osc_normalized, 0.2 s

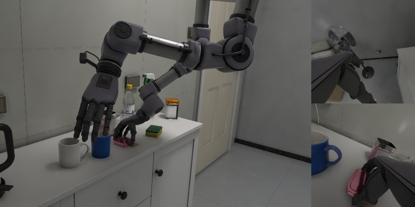R 356 -195 18, 22 16 -96, 67 -75 3, 77, tips 15 2 125, 25 93 125, 5 94 125, -15 94 121, -37 90 108. L 515 333 276, 15 -9 -98, -28 -96 5, 96, tips 15 12 123, 26 -105 124, 5 -106 125, -16 -106 122, -40 -102 103. Base. Camera 515 1061 530, -22 -94 -25, -97 21 6

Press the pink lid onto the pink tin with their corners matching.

[-0.001, 0.004, 0.021, 0.000, 0.000, 0.000, -0.26, 0.016, 0.154, -0.072, -0.006, -0.098, -0.019, 0.000, -0.058, -0.012, 0.000, 0.000, 0.000, 0.000, 0.000, 0.000, 0.000, 0.000, 0.000, 0.000, 0.000, 0.000, -1.00, 0.000, 0.000, 0.000, 0.000, 0.000, 0.000, 0.000, 0.000, 0.000, 0.000, 0.000, 0.000, 0.000, 0.000, 0.000, 0.000, 0.000, 0.000]
